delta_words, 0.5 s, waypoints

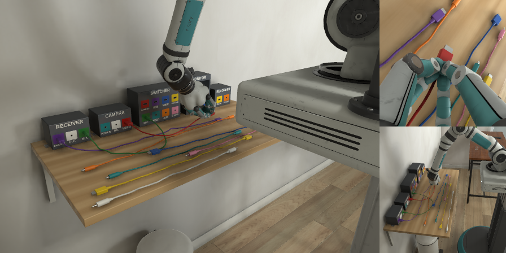R 67 339 979, 48 71 51, 54 22 -81, 5, tips 0 -11 146, 3 -1 147, 6 8 147, -5 9 145, -10 -6 145. Base. Camera 1336, 0 38 93, 100 -1 0

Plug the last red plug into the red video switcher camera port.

R left 49 up 18 near 9 tipaway 1 ccw 25 open 8t500518488i472509477m482476477r514479482l522511483 B500500500
